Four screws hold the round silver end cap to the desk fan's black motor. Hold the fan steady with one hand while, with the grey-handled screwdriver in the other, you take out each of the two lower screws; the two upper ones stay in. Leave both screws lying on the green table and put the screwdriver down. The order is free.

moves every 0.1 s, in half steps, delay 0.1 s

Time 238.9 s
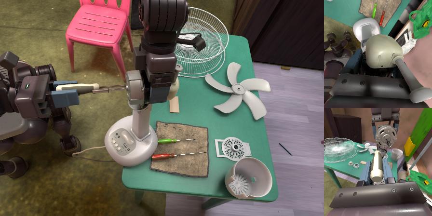C559 R464606320597506522523471407025e352570266 L508601321498597477524478405074e488531412

R494500511615508525500e464594508
R496496510620508526500e467594515
R497496510620506526500e471586520
R497494508617506524500e475576525
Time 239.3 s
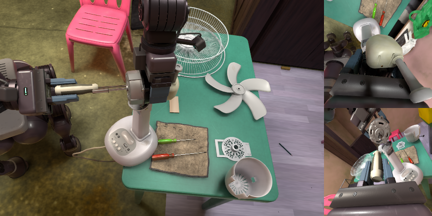C559 R463606322597507522516551416025e345586267 L508601321498597477524478405074e488531412

R498492505617506524500
R497490503618508526500
R498492501618508526500e484554530
R500492500613506524500
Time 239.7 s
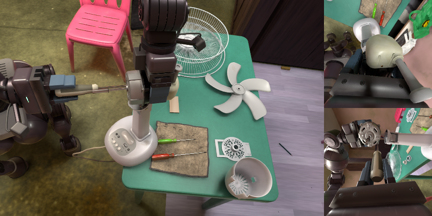C559 R463604322597506523497599484025e340601273 L508601321498597477524478405074e488531412

R502494499587506519500
R499496498556504512500e492538529
R500496500526502505500
hold
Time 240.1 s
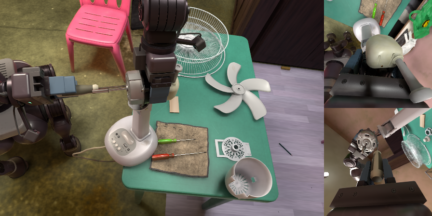C559 R463604322597506523485591539025e338609279 L508601321498597477524478405074e488531412

hold
hold
R497500499500500500500
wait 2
Re504486488
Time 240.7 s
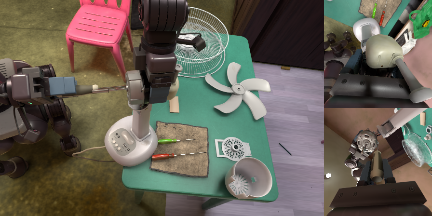C559 R463604322597506523485590540025e338610280 L508601321498597477524478405074e488531412

Re506476483
Re506474483
R501498502
R505500502499500498500
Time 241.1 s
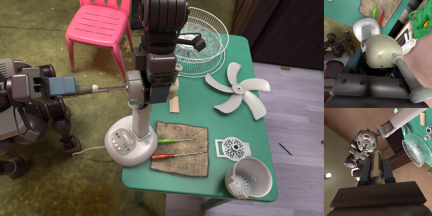C559 R463603322597506523485591540025e339606277 L508601321498597477524478405074e488531412

R509504505
R509504505501502497500 L496494500
R509500505 L491494499500498506500
R513498506 L486494497499496509500
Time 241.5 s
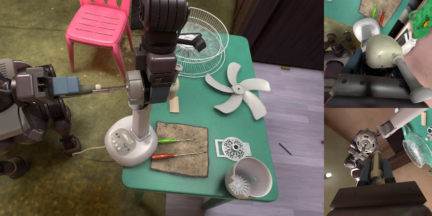C559 R465604323597504522487591540025e340607279 L508601321498597477523478405074e488531412

R520496507 L479492495
R528496510 L474492493500494511500
R531496513 L467492494499492513500
L466490490498492516500
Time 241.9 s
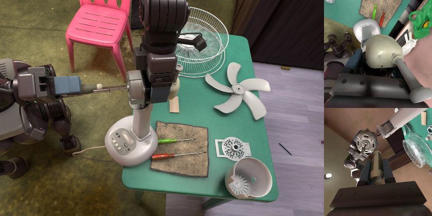C559 R466604323597505522486590540025e341608279 L508601322499597478523479405074e488531412

L464490491
R530496510499498498500
hold
hold
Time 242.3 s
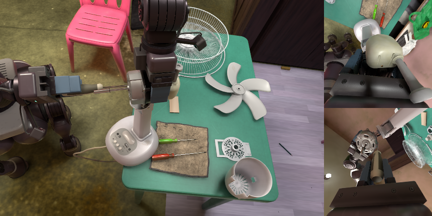C559 R466604323597505522486591540025e341608280 L508601322499598478523479405075e488531412

hold
hold
hold
R529498512457496489500
R527502513412494479500
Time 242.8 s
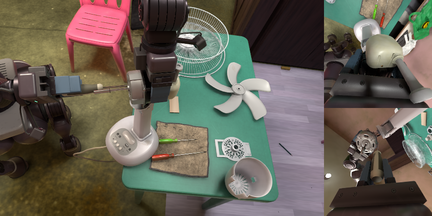C559 R466604323597505522486591540025e341607279 L508601322499598478524479405074e488531412

R527504513388492473500
R528504510382492474500 L466492490
R529502508377492473500
R530500505377490473500e544430487
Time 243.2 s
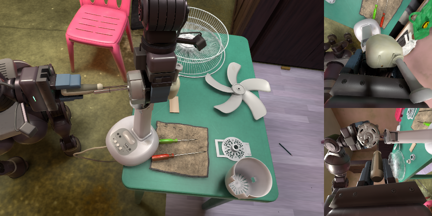C559 R466606324598505521501596472025e343601276 L508601322499598478523479405074e488531412

R529498503376490474500e549420487
R530496501377492473500e552412490
R529496503413492481500
R530496505460496492500
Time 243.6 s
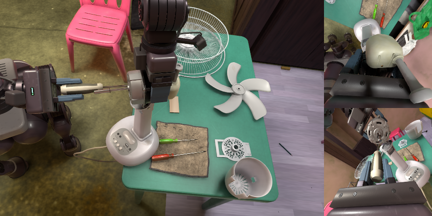C559 R466607323598505521517540410025e347587270 L508601322499598478523479405075e488531412

R528494510490498497500
hold
hold
R519494510 L470492490497494514500
